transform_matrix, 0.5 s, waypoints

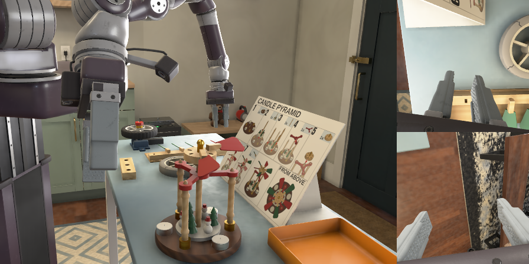R 323 -437 304, 15 -47 -87, 49 -73 48, 94. L 368 467 149, 10 -16 -98, -95 -30 -4, 27. Base. Camera 512 -824 459, -17 95 -26, 98 18 2
right matrix: 0.861 0.485 0.151 0.323 0.495 -0.731 -0.470 -0.437 -0.118 0.480 -0.869 0.304; gripper: 0.094
left matrix: 0.288 -0.953 0.095 0.368 -0.940 -0.301 -0.162 0.467 0.183 -0.043 -0.982 0.149; gripper: 0.027
base: 0.000 0.000 0.000

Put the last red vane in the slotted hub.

right matrix: 0.861 0.485 0.151 0.323 0.494 -0.731 -0.470 -0.437 -0.118 0.480 -0.869 0.305
left matrix: 0.488 -0.871 0.052 0.363 -0.866 -0.491 -0.092 0.581 0.106 0.000 -0.994 0.073
base: 0.000 0.000 -0.001
